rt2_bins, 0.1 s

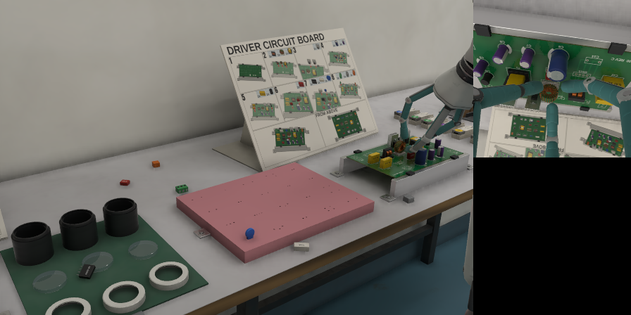R 219 -626 78, 47 -31 -83, 72 67 16, 25, tips 0 -19 200, 17 10 200, -15 9 199. Base. Camera 47 425 457, 46 -80 -38, -87 -50 0

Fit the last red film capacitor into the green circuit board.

0 137 134 130 125 133 136 211 128 128 128 128 128 128 128 128 128 128 128 128
